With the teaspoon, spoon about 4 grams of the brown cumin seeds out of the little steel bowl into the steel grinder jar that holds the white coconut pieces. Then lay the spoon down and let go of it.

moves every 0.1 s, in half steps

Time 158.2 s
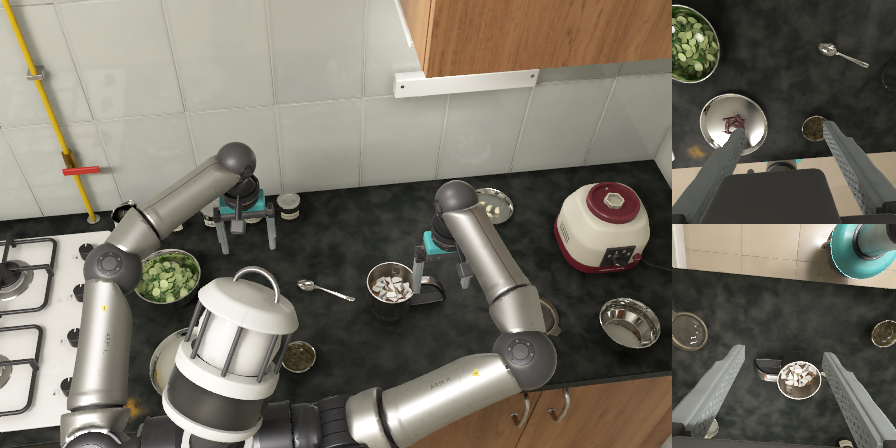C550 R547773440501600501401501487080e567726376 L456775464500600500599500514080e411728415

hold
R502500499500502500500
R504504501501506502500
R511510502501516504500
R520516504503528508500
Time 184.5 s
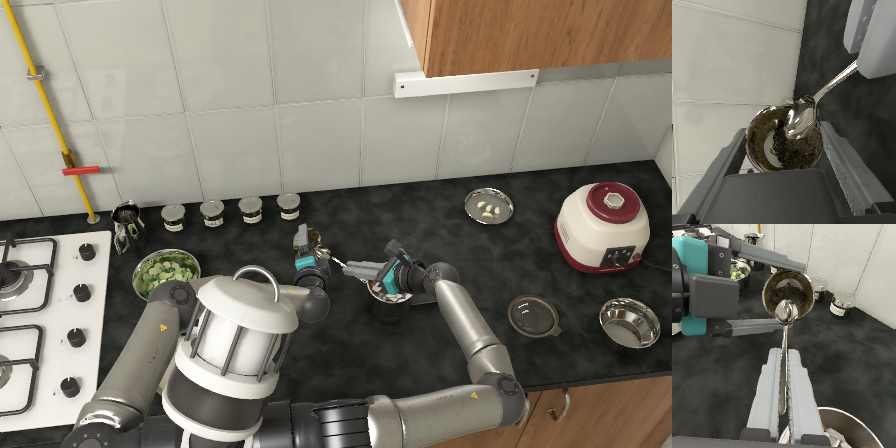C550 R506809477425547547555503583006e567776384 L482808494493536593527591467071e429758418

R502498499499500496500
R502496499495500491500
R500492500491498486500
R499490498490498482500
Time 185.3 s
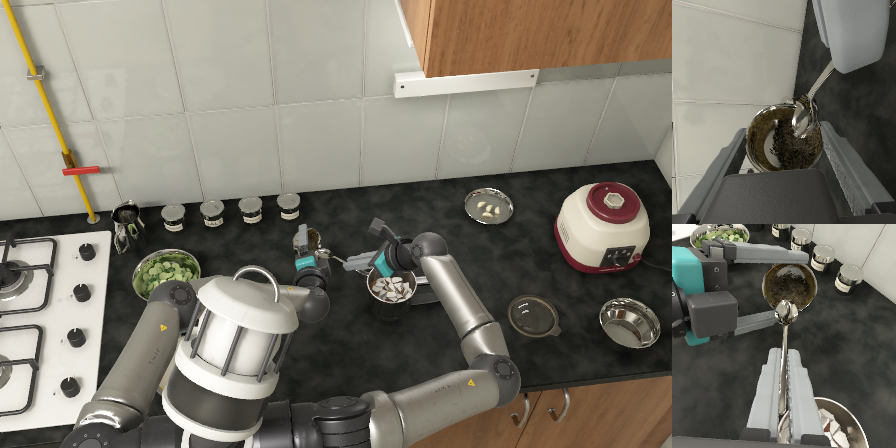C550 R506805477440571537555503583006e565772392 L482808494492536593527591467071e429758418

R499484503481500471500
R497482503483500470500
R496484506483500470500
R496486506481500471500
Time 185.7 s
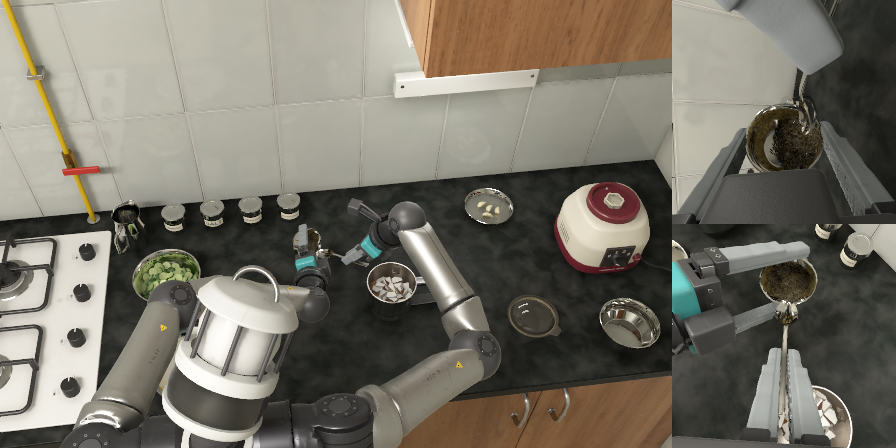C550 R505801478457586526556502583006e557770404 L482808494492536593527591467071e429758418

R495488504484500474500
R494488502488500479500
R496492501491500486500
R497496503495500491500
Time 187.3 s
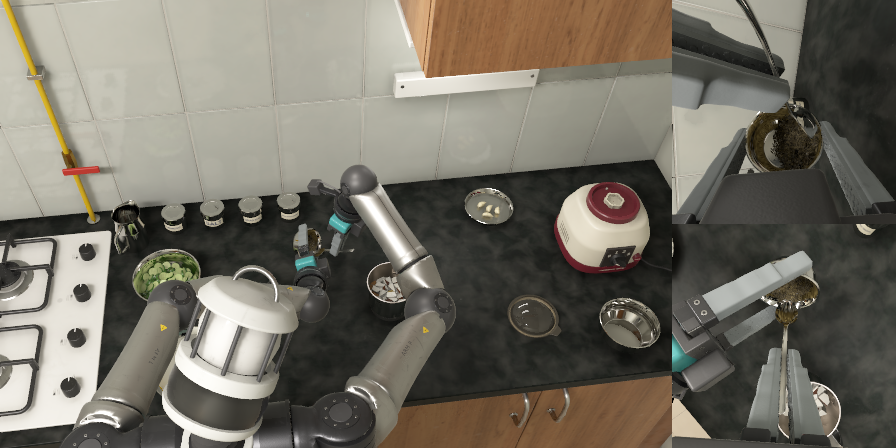C550 R499800482481598510557502582006e540765420 L482808494493536593527591467071e429758418

R486506509503500501500
R487506506505500507500
R494512502510500516500
R502514499514500523500
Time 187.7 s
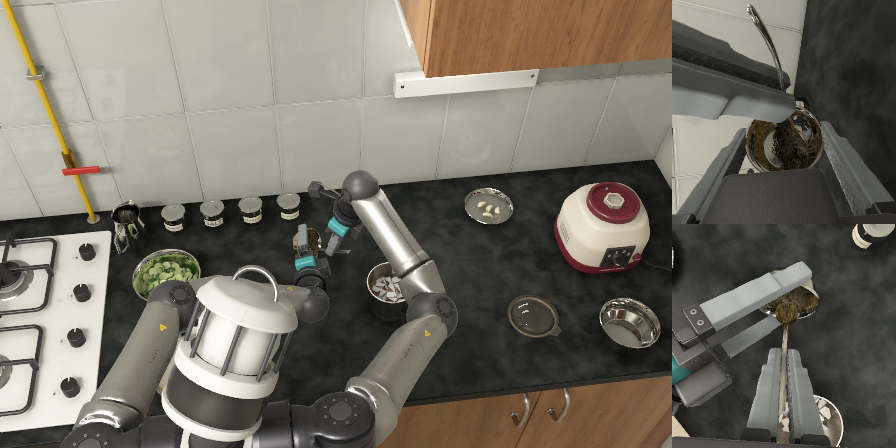C550 R497802483474595516557502582006e541767419 L482808494493536593527591467071e429758418

R505518496516500528500
R505520496519500531500
R503522497519500531500
R503520497519500531500
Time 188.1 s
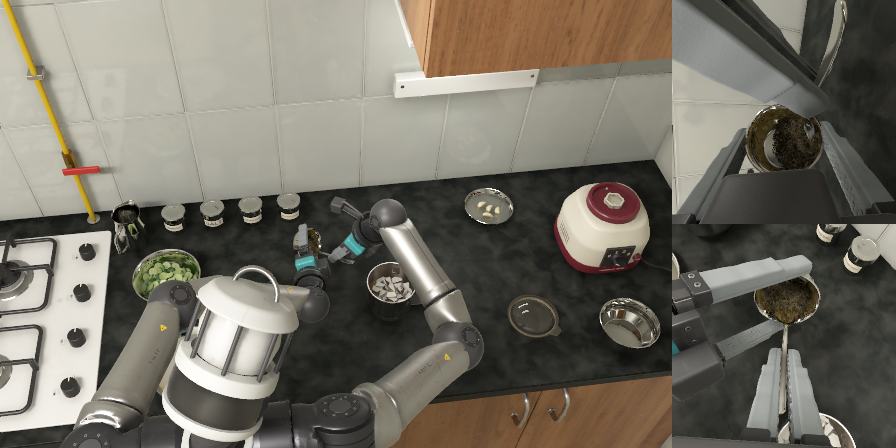C550 R498807482454584529556502583006e552774408 L482808494492536593527591467071e429758418

R503520497519500531500
R501520497519498531500
R500518500519498531500
R496518501519500531500
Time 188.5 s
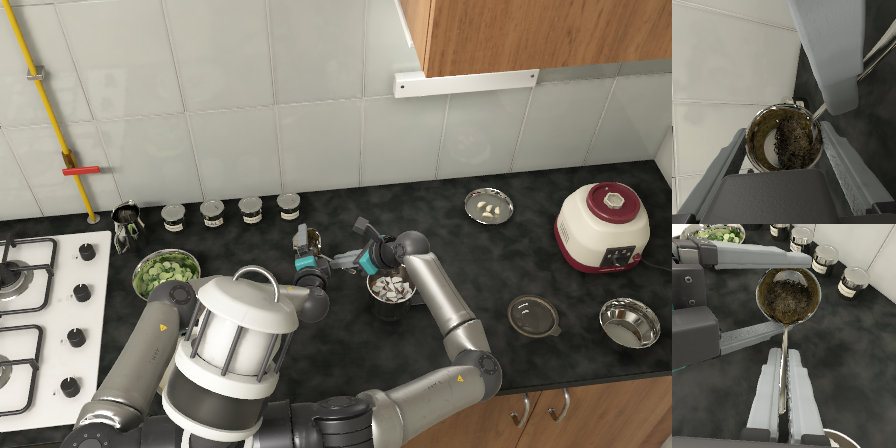C550 R499811482436566540555503584006e560779397 L482808495493536593527591467071e429758418

R494516502519500531500
R494514502519500531500
R499512503516500528500
R504508501514500523500
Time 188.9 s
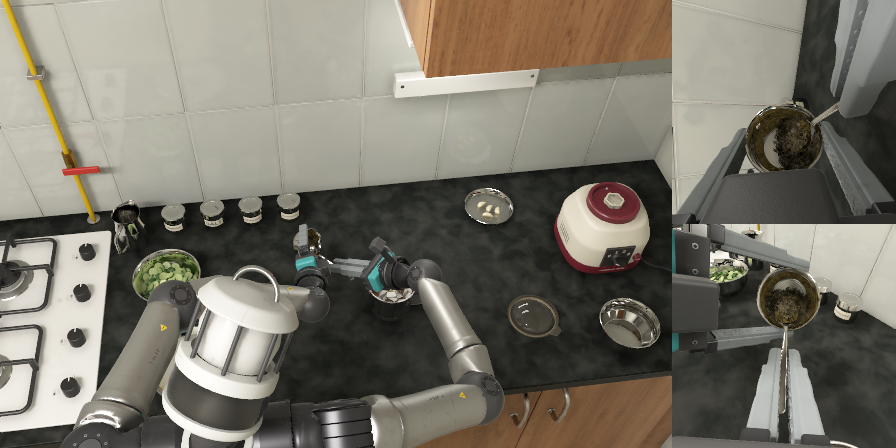C550 R499813482424544548554503584006e561786389 L482808494493536593527590467071e429758418

R514500493509502514500
R522494484505500507500
R529492479
R529494481500500500500
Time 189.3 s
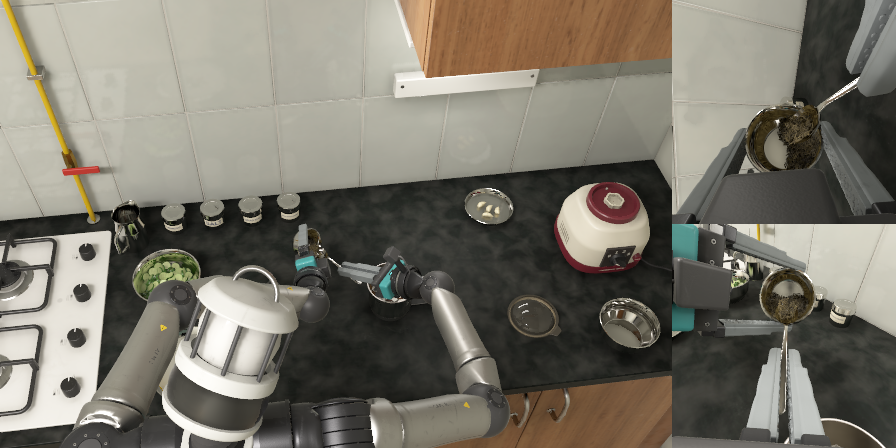C550 R504812479422539549555502584006e562787384 L482808494493536593527591467071e429758418

R524494485
R515496488
R506498494
hold
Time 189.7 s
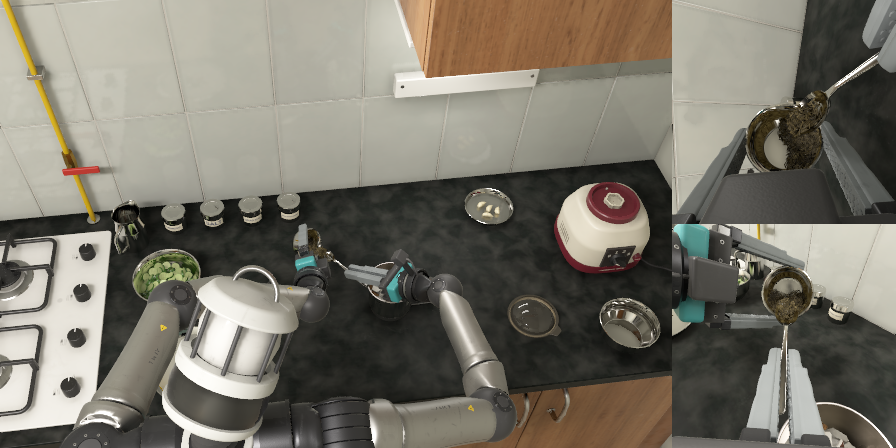C550 R506811477422539549555503584006e565784381 L482808494493536593527591467071e429758418

hold
R509500501
R520500502
R532500501497500499500
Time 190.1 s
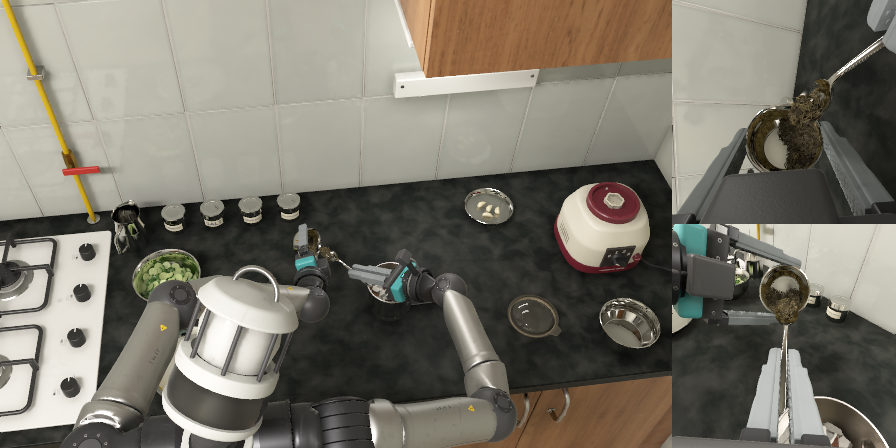C550 R509811477422539549555503584006e565784381 L482808494493536593527591467071e429758418

R545500501497500497500
R560498502499500496500
R569498504498500494500
R571498503496500495500
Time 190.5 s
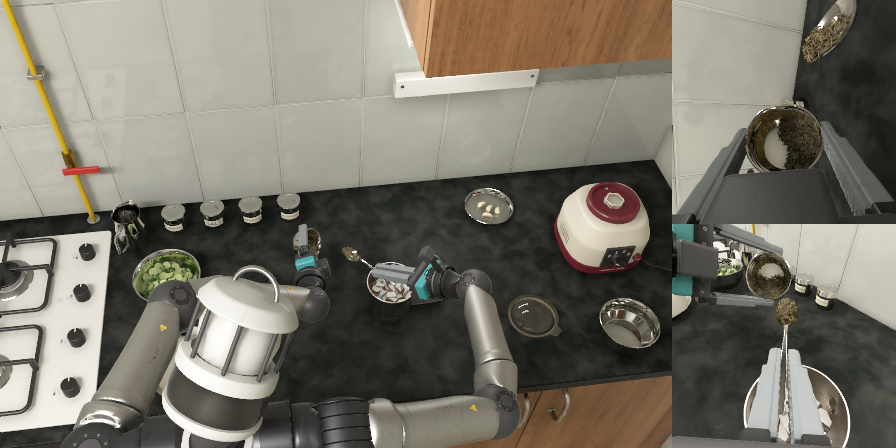C550 R523811478424543548555503584006e566782381 L482808494493536593527591467071e429758418

R571498503496500495500
R571498503496500495500
R571500503496500495500 L500500500503500501500e500510500
R563500504 Le494518500
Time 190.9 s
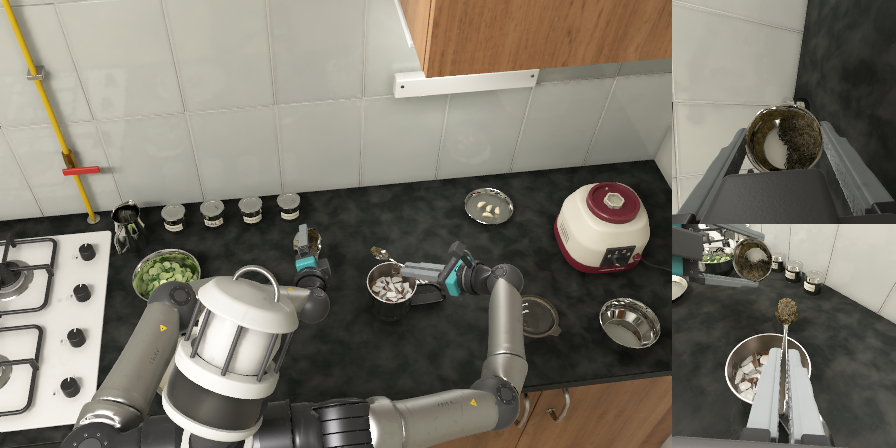C550 R539810478425547547555503584006e565780384 L482808494492535593527591468071e429759418

R550500504499500496500
R535500503499500496500 L500500500501500502500
R522500501502498495500
R511500500526484483500
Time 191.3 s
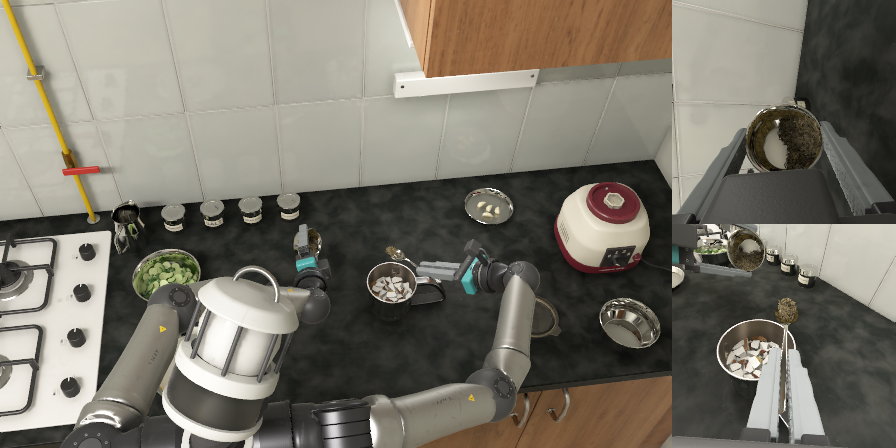C550 R546810478426548547553498585006e564779388 L482808494492535593526591468071e428761418

R503500501551468470500
R500500500567456460500
R500500500575452455500e498502501
R500500500578450452500
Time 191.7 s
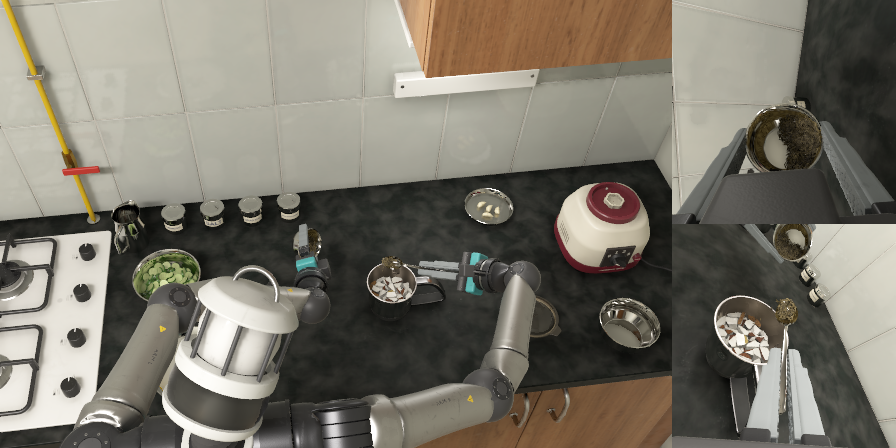C550 R546810478426548547514443581006e564780388 L482808494492535593526591468071e428761418

R500500500578450452500
R498500501578448452500
R500500500578448452500
R500498500581450453500
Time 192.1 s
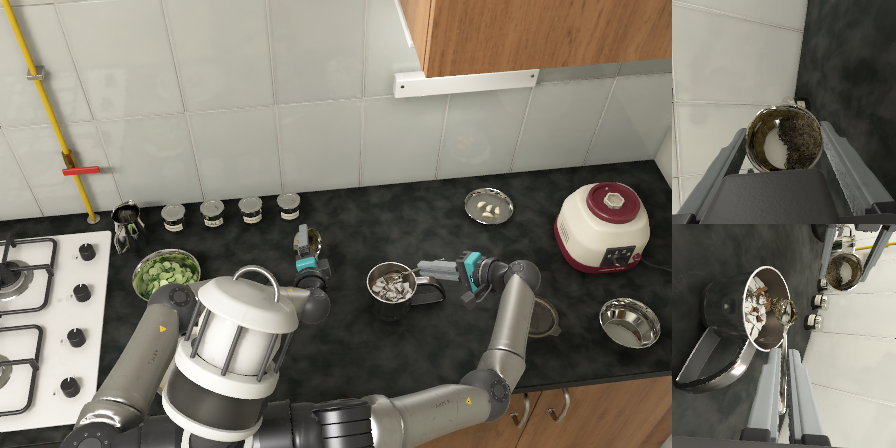C550 R546810478426549547462413531006e562782389 L482808494492535593526591468071e428761418

R500500500573454455500
R500500500545470472500
R500500500511492494500
R500500500469520519500
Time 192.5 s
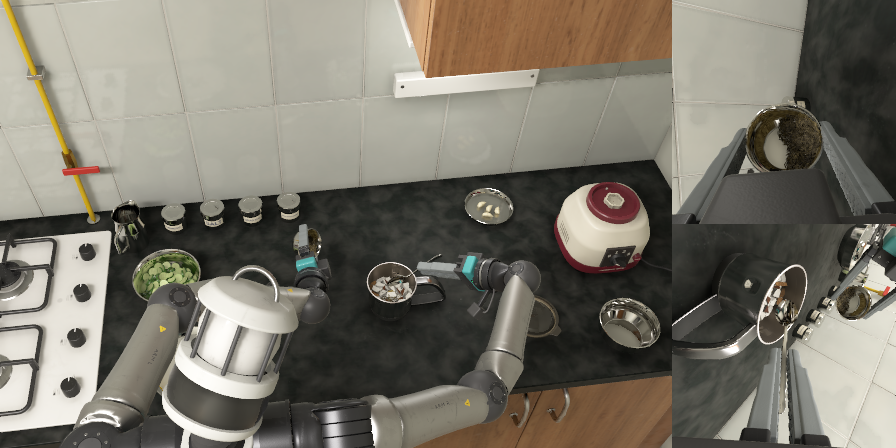C550 R546810478426548547447415504006e562784389 L482808494492535593526591468071e428761418

R500500500437540539500
R500498500425550545500
R500500500421552547500
R500500500422550548500
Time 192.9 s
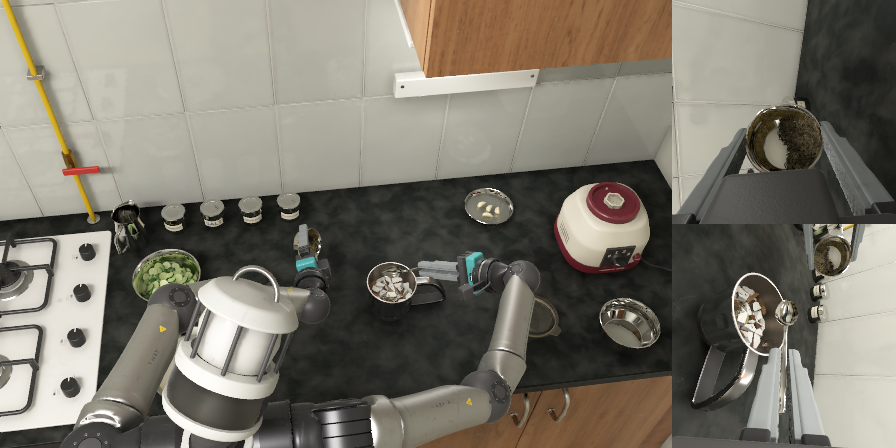C550 R546810478426549547490424564006e563782388 L482808494492535593526591468071e428761418

R500500500427548546500e508488499
R493498498450532528500
R483494495475516507500
R471490495480512496500
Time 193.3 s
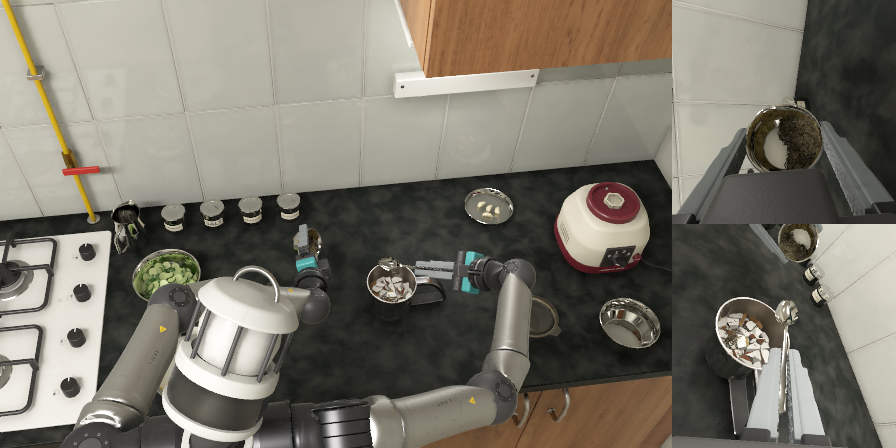C550 R543810478428552547518449584006e565780387 L482808494492535593526591468071e428761418

R459488493475516494500
R450486490471518491500
R446484491470518492500
R447482493470518492500
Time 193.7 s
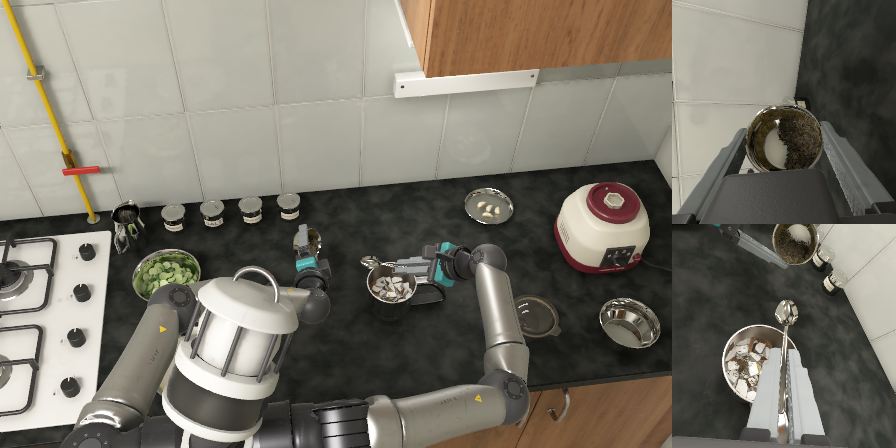C550 R532807476438566542527467591006e568773384 L482808494492535593526591468071e428761418

R446480496470518492500 L500500500
R444480496468518492500
R444482496468520494500
R444482498470520492500
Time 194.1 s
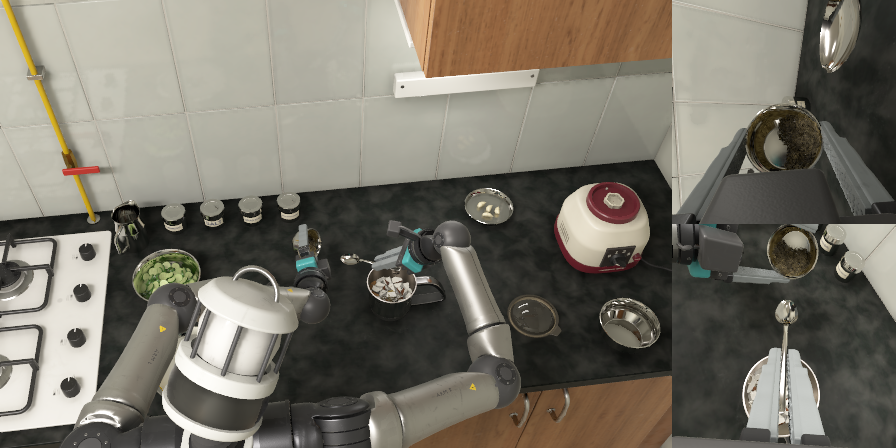C550 R520803475448578533539487591006e565772391 L482808494492535593526591468071e428761418

R442480499470518492500
R446480502473516488500
R451482506475512483500
R456486509478508478500
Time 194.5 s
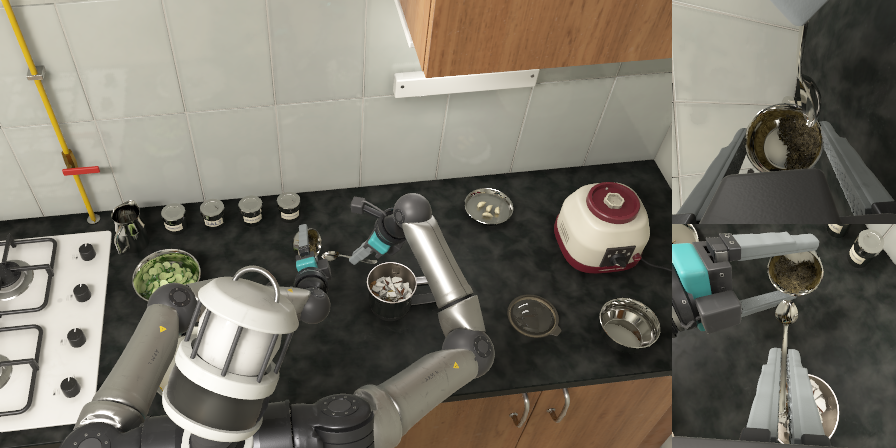C550 R508799476459589521548501588006e556773405 L482808494492535593526591468071e428761418

R463490511483502474500
R475492509488500479500
R486494507494500487500
R493498505498500494500
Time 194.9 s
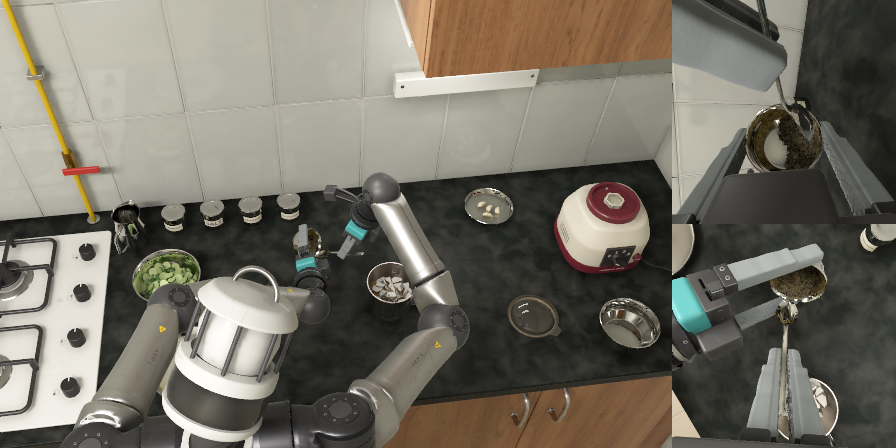C550 R503798478472595513548502588006e546769415 L482808494492535593526591468071e428761418

R498500501499500498500
hold
hold
R500500500
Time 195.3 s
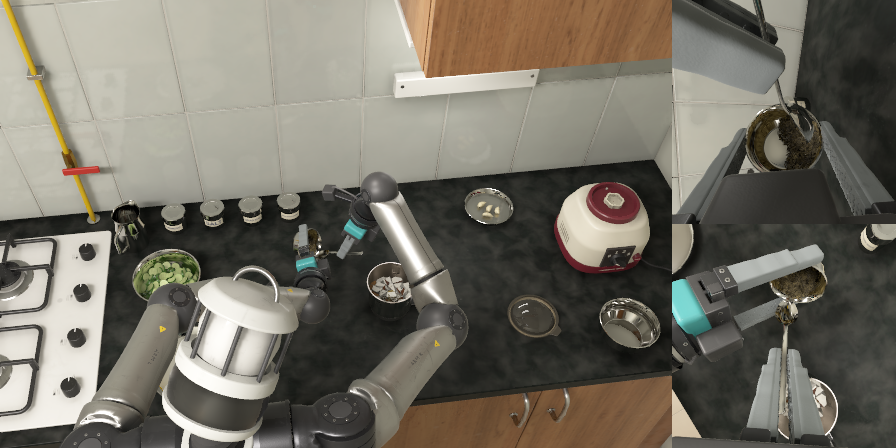C550 R503798478472595513548502588006e546769416 L482808494492535593526591468071e428761418

hold
hold
hold
hold
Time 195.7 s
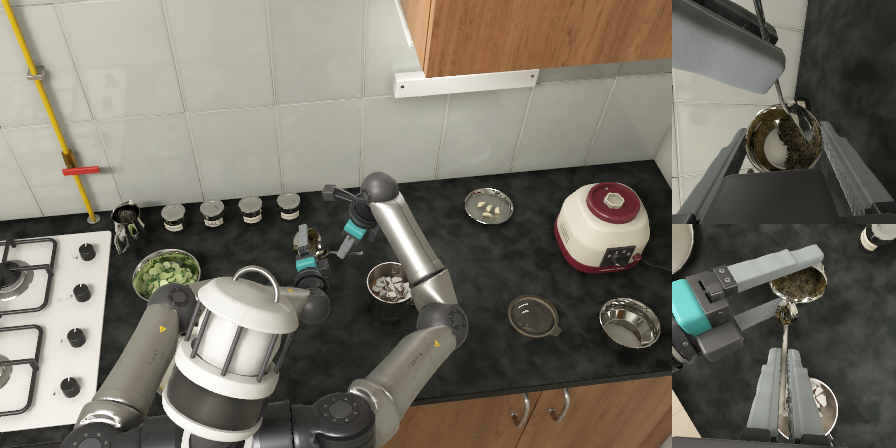C550 R503798478472595513548502588006e546769416 L482808494492535593526591468071e428761418

hold
hold
hold
hold
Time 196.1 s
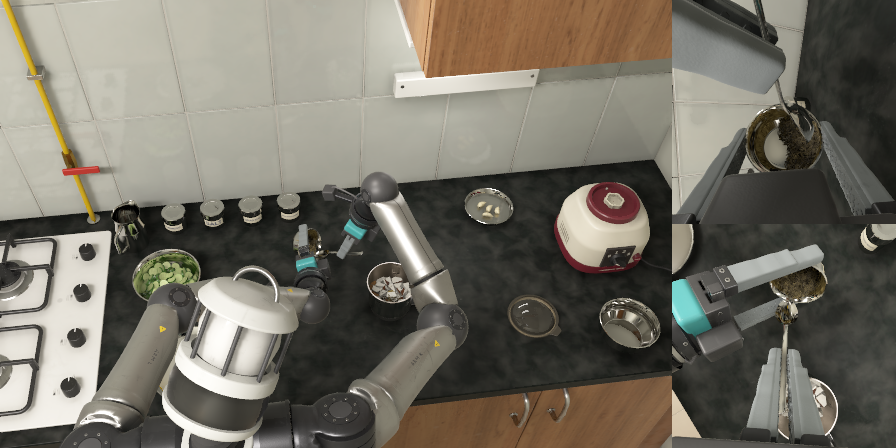C550 R503798478472595513548502588006e546769416 L482808494492535593526591468071e428761418

hold
hold
hold
hold
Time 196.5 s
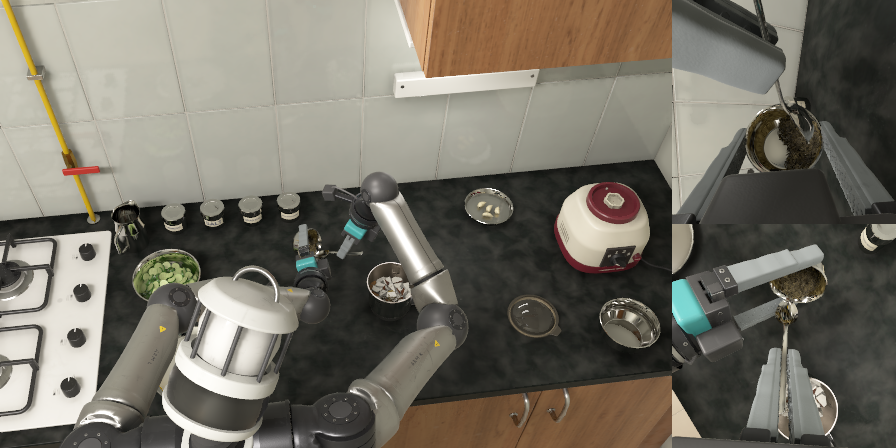C550 R503798478472595513548502588006e546769416 L482808494492535593526591468071e428761418

hold
hold
hold
hold
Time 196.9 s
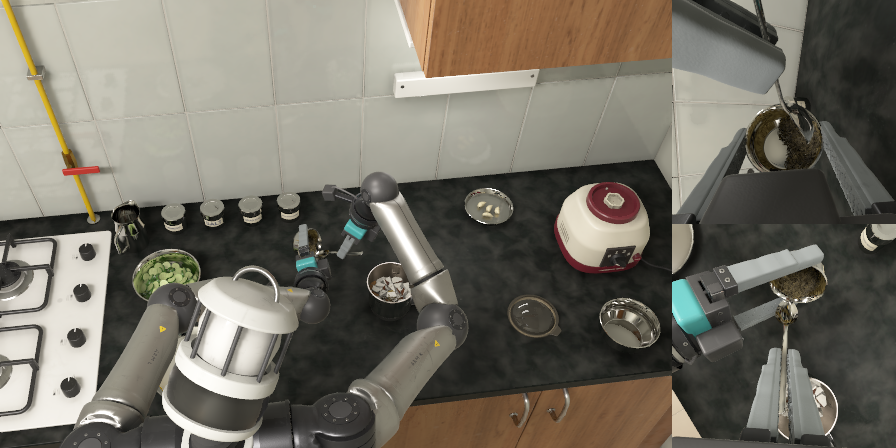C550 R503798478472595513548502588006e546769416 L482808494492535593526591468071e428761418

hold
hold
hold
hold
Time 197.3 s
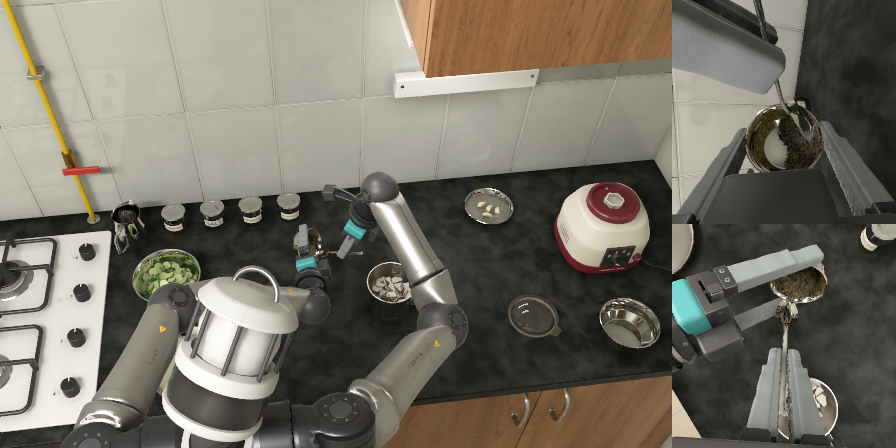C550 R503798478472595513548502588006e546769416 L482808494492535593526591468071e428761418

hold
hold
hold
hold
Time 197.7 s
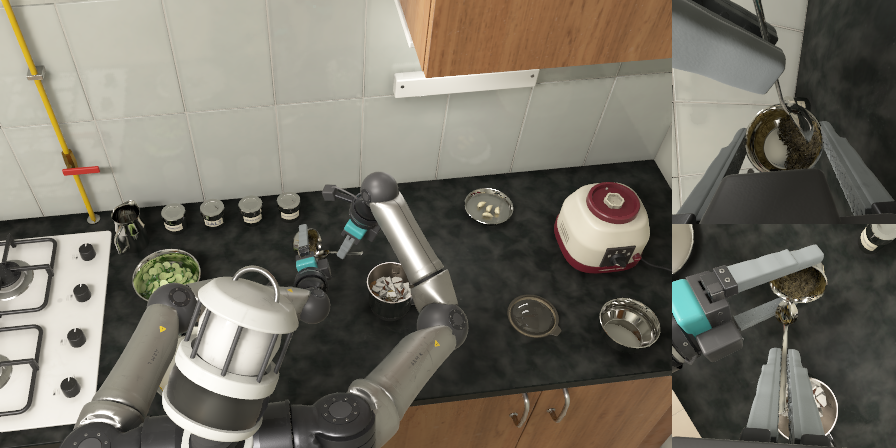C550 R503798478472595513548502588006e546769416 L482808494492535593526591468071e428761418

hold
hold
hold
hold
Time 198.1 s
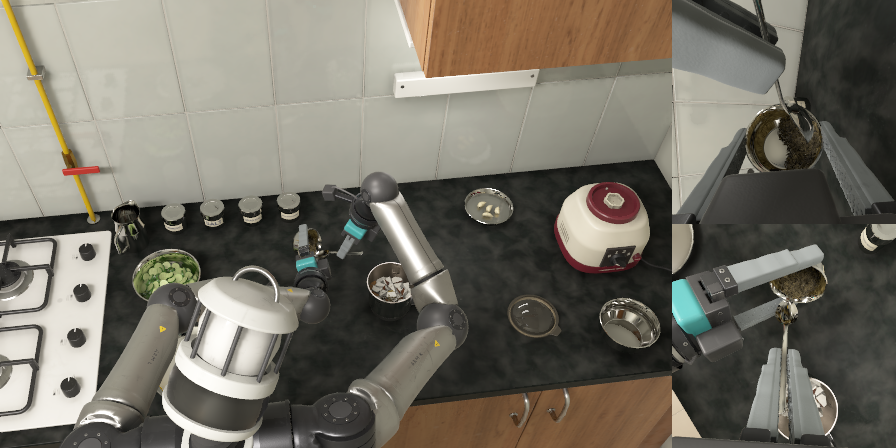C550 R503798478472595513548502588006e546769416 L482808494492535593526591468071e428761418

hold
hold
hold
hold
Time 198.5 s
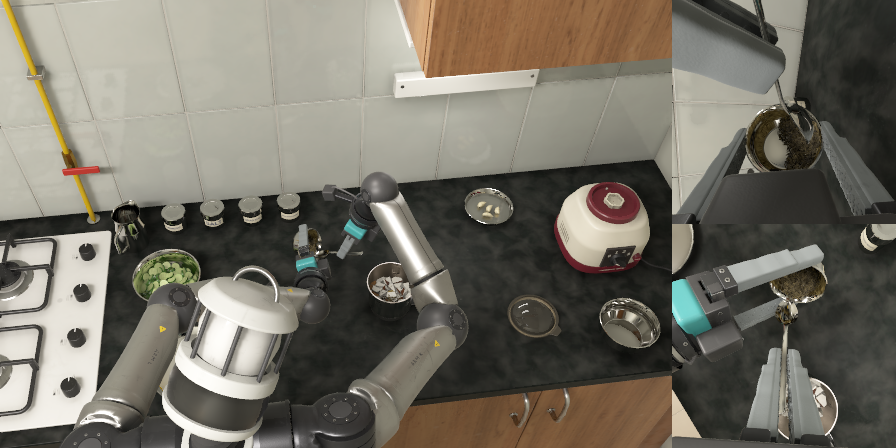C550 R503798478472595513548502588006e546769416 L482808494492535593526591468071e428761418

hold
hold
hold
hold
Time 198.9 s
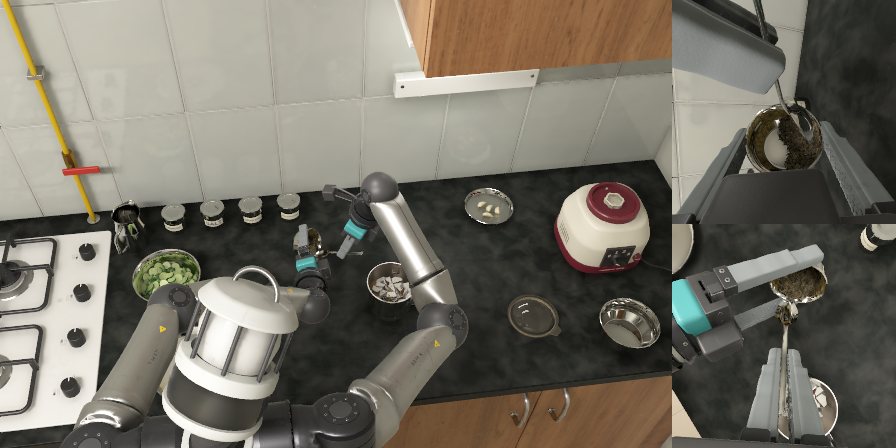C550 R503798478472595513548502588006e546769416 L482808494492535593526591468071e428761418

hold
hold
hold
hold
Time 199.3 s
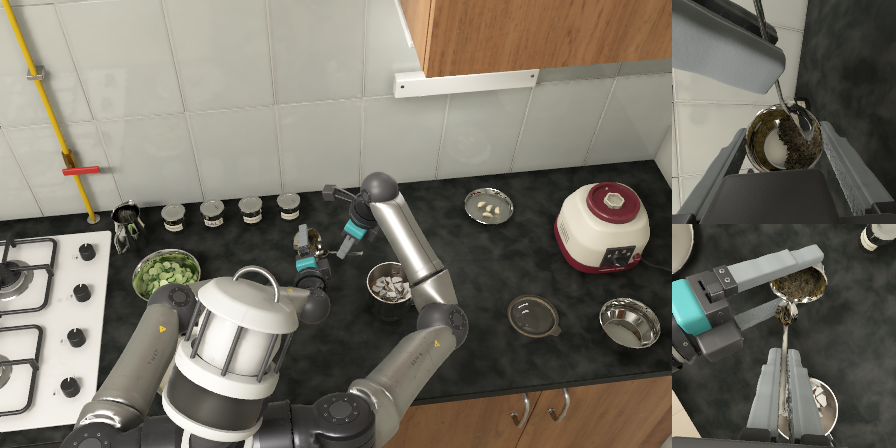C550 R503798478472595513548502588006e546769416 L482808494492535593526591468071e428761418

hold
hold
hold
hold
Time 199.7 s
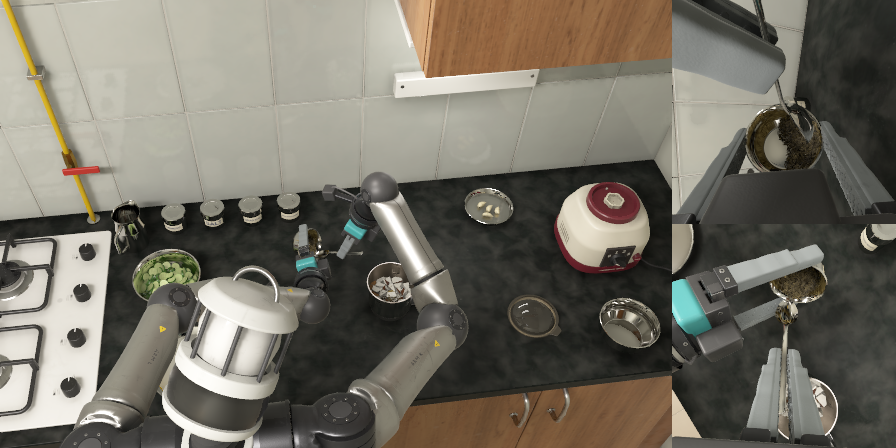C550 R503798478472595513548502588006e546769416 L482808494492535593526591468071e428761418

hold
hold
hold
hold
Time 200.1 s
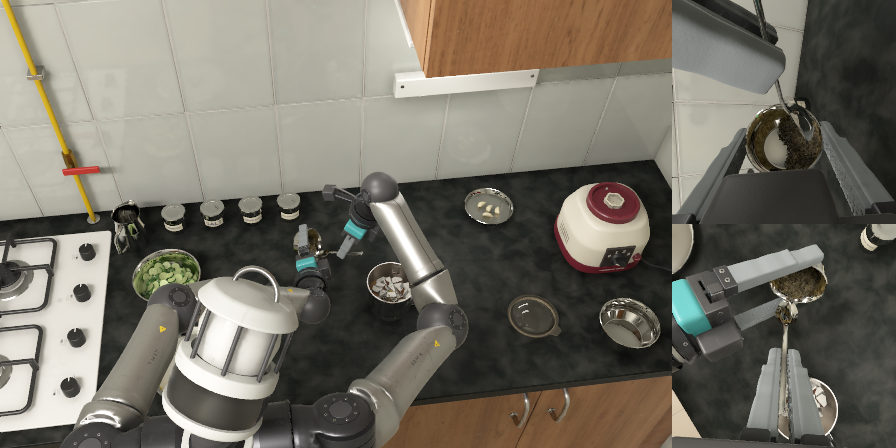C550 R503798478472595513548502588006e546769416 L482808494492535593526591468071e428761418

hold
hold
R496500501499500498500
R494502502498500494500
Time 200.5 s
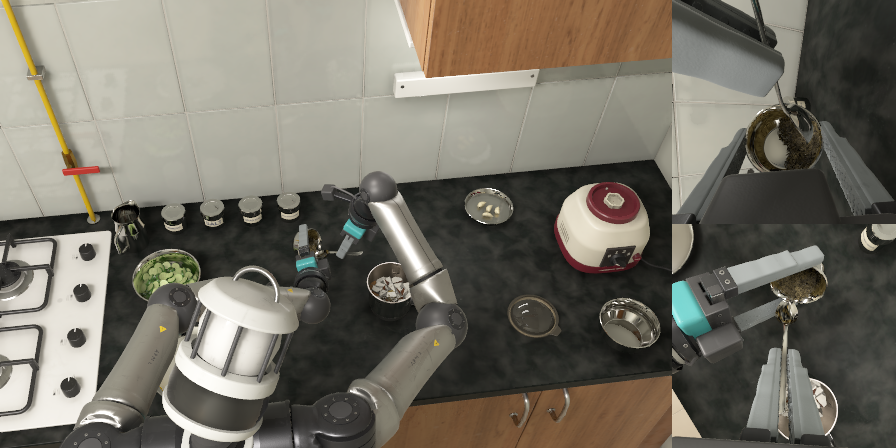C550 R503798478473595513548502588006e545769416 L482808494492535593526591468071e428761418

R491504505495500493500
R488504508495500491500
R484504508497500491500
R484506508497500491500
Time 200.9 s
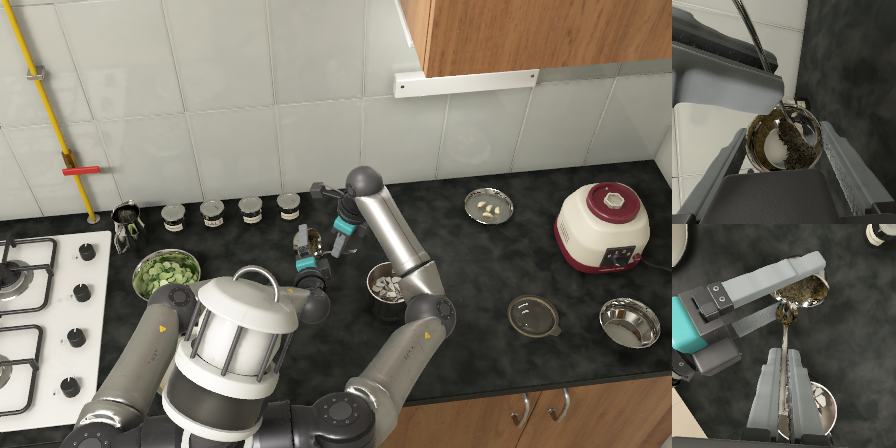C550 R500799480479597509548502587006e541768420 L482808494492535593526591468071e428761418

R486504509
R486504509
R486504509501500502500
R487506506505500507500
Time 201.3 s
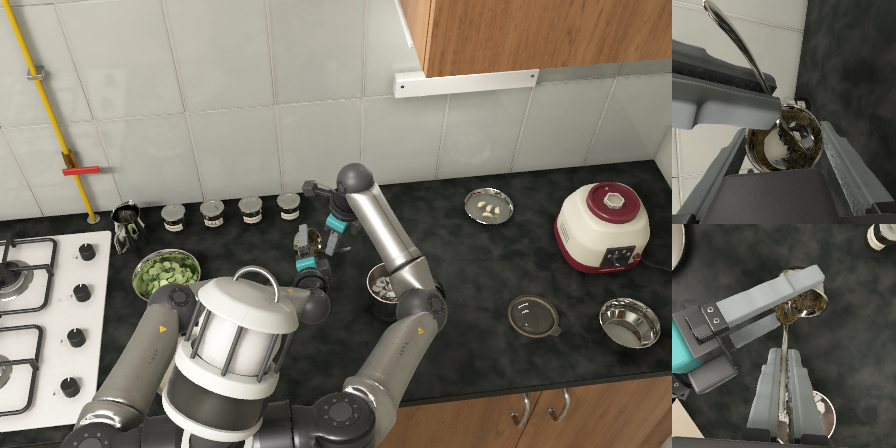C550 R497800482480597509548502588006e537768422 L482808494492535593526591468071e428761418

R493510505508500516500
R501514502510500524500
R504518499514500529500
R505522496516500533500
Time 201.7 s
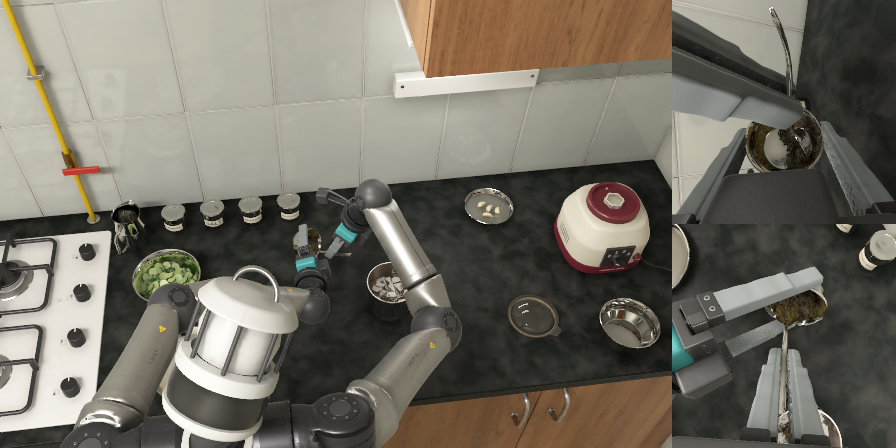C550 R497803482462591518548502588006e543773416 L482808494492535593526591468071e428761418

R507522495516498535500
R506522498516500535500
R504524499516500535500
R504524499518500534500
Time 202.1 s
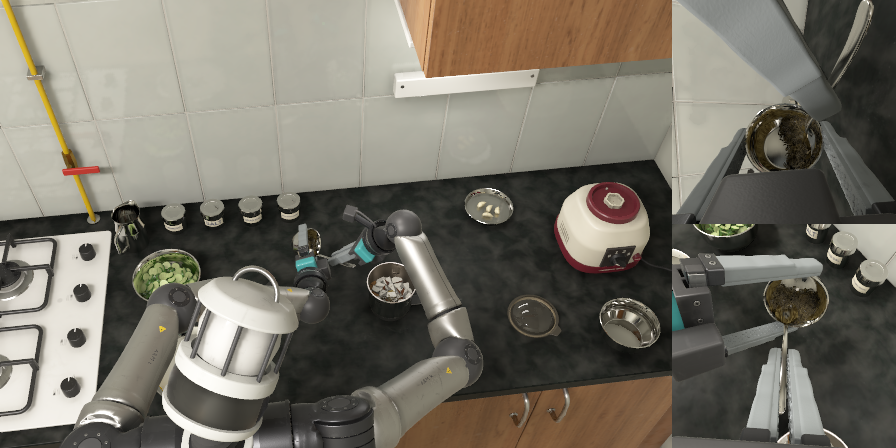C550 R498808482441575529547503588006e553781405 L482808494492535593526591468071e428761418

R502522499518500534500
R500520500516500533500e515528459
R497518503516500533500e505530466
R496516506516500533500e496536472
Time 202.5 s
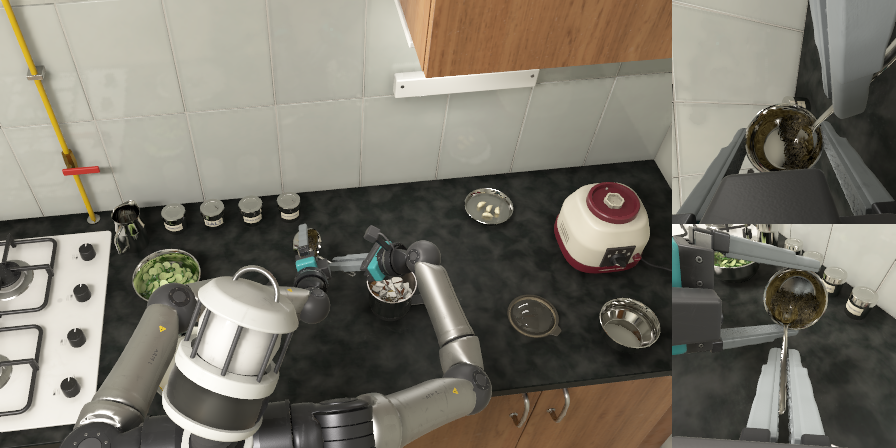C550 R498812482425554538546503589006e556788395 L482808494492535593526591468071e428761418

R497512503515500531500
R502506499513502525500
R511500490509506514500
R521496482504510505500
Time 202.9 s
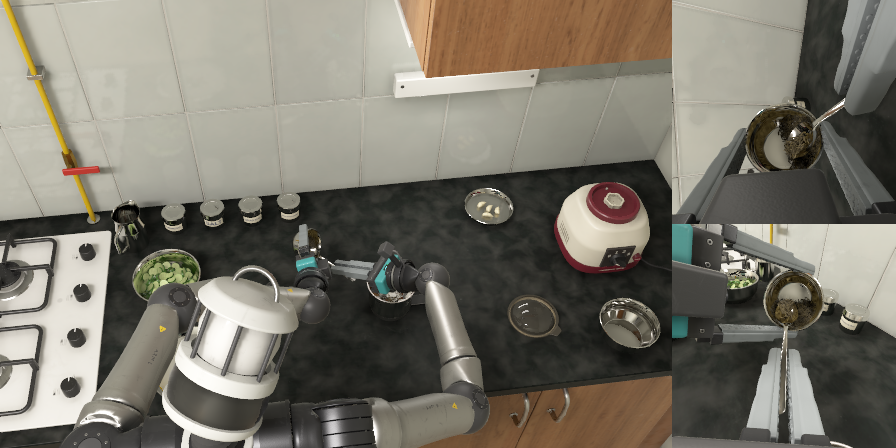C550 R500813481419539544549502587006e556794389 L482808494492535593526591468071e428761418

R530492477501510502500
R530490477498508501500
R523492481497506499500
R512494487499504498500
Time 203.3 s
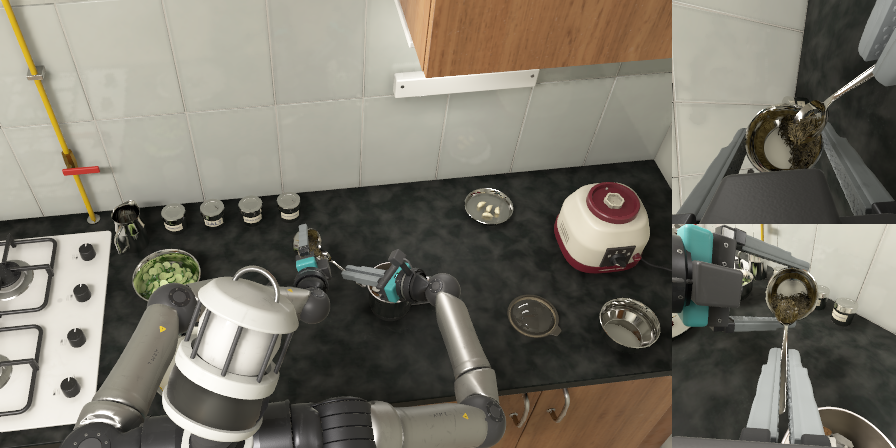C550 R505811476422539548554503584006e561791381 L482808494492535593526591468071e428761418

R507498495500504500500
hold
R500500500
hold
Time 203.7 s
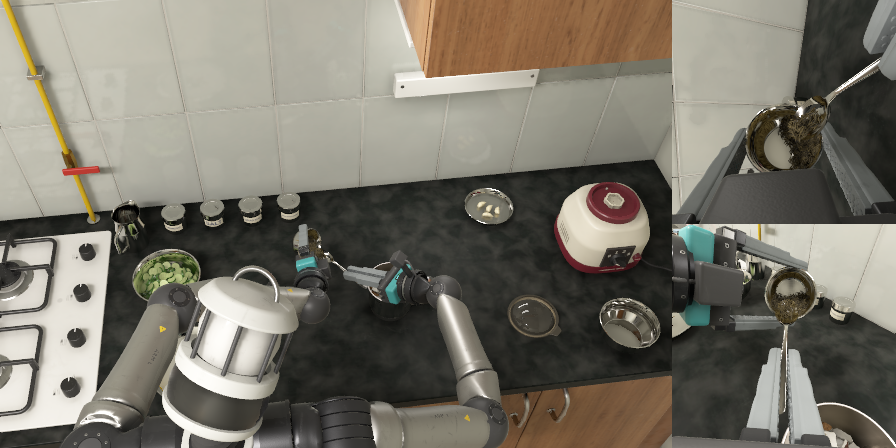C550 R506811476422539549555503584006e562791380 L482808494492535593526591468071e428761418

hold
hold
R509500501
R520500502
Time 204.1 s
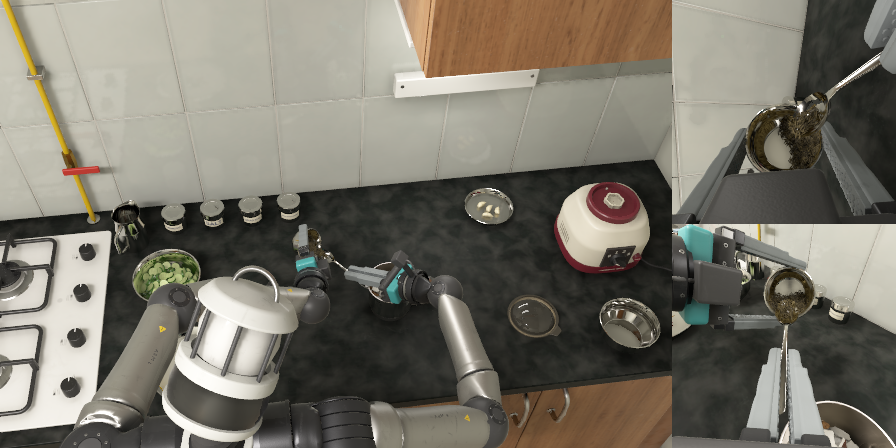C550 R507811476422539550555503584006e562790380 L482808494492535593526591468071e428761418

R534500501499500498500
R547500503497500497500
R561498504496500495500
R570498505496500495500
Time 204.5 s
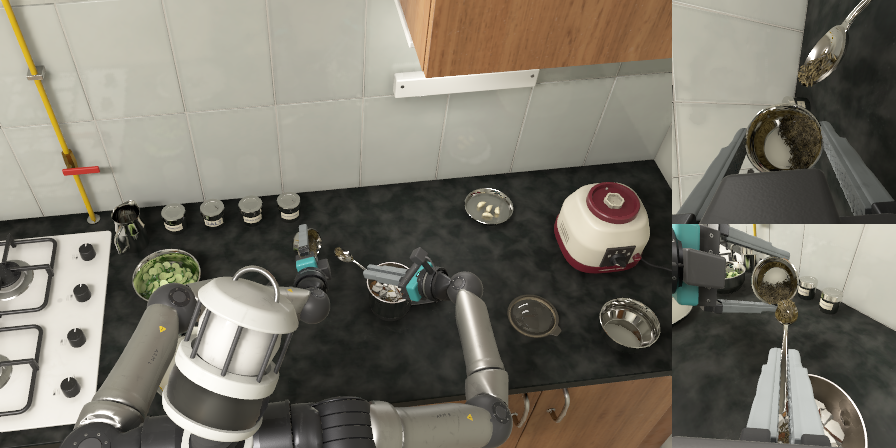C550 R518811477424542549555503584006e563788380 L482808494492535593526591468071e428761418

R572500505496500495500
R572498505498500494500
R572498505498500494500 L500500500501500502500
R572500505497500497500
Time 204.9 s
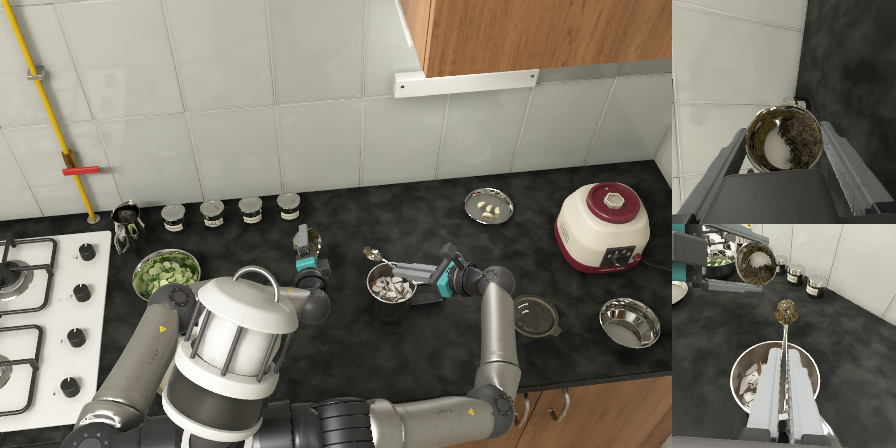C550 R535810478425546548555503583006e564785383 L482808494492534594525591469071e428761418

R563500506497498497500 L500500500503500503500
R553500505498500494500 L500500500503500503500
R537500502499500496500
R523500500502498495500 L500498500501500502500
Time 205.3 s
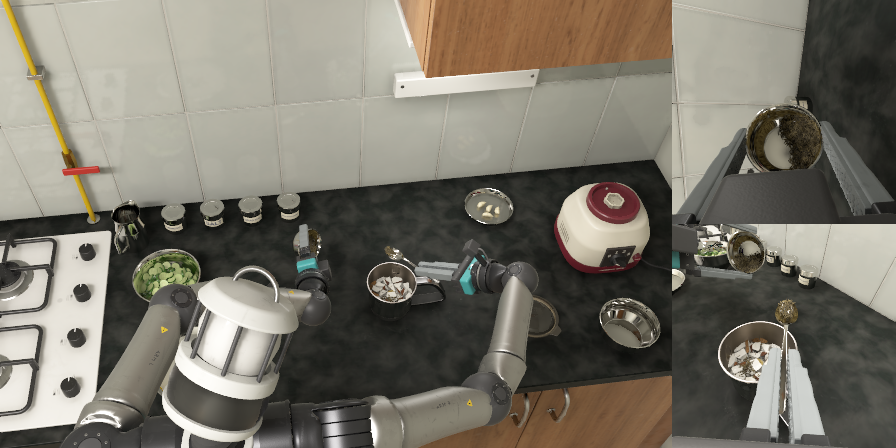C550 R545810478426548547554502584006e563783388 L482808494491533594524592470071e429761418

R510500503524484483500
R503500501551468470500
R500500500568456459500
R500500500575452455500
